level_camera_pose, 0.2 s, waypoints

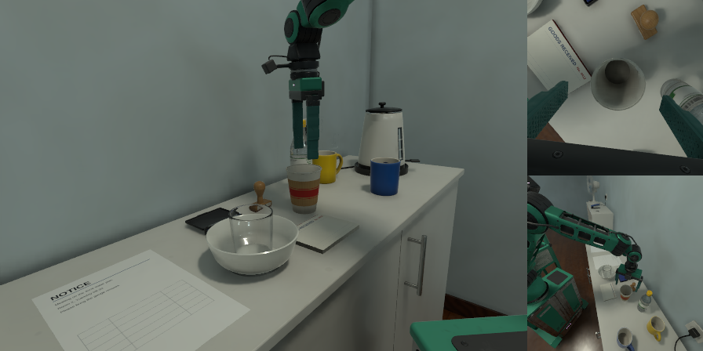R 94 156 786, 0 100 -1, -13 1 99, 128. Camera 319, -1 27 96, 100 5 0
R524539447500600499487501599128

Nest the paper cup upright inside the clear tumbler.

R523541447500600500487500599128
